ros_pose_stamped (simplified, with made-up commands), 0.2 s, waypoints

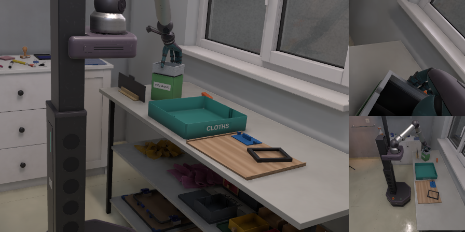R 519 412 190, -4 5 -100, 82 57 -1, 96, tips 15 -14 122, 21 98 126, 4 98 126, -13 98 122, -28 96 107. Base. Camera -488 -1629 660, 44 84 -31, 90 -44 7
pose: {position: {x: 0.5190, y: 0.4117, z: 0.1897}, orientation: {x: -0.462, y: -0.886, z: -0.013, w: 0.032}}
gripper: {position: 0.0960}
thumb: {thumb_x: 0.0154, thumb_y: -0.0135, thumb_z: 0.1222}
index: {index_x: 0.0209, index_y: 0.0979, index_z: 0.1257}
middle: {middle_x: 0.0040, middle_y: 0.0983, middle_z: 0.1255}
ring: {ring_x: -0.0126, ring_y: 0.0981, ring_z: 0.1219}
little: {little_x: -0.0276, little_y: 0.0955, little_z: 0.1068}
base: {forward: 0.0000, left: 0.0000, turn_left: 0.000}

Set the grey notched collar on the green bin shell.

pose: {position: {x: 0.5187, y: 0.4132, z: 0.1834}, orientation: {x: -0.462, y: -0.886, z: -0.016, w: 0.030}}
gripper: {position: 0.0824}
thumb: {thumb_x: 0.0148, thumb_y: -0.0100, thumb_z: 0.1232}
index: {index_x: 0.0209, index_y: 0.0954, index_z: 0.1257}
middle: {middle_x: 0.0040, middle_y: 0.0978, middle_z: 0.1255}
ring: {ring_x: -0.0126, ring_y: 0.0971, ring_z: 0.1214}
little: {little_x: -0.0276, little_y: 0.0959, little_z: 0.1071}
base: {forward: -0.0002, left: 0.0001, turn_left: 0.000}
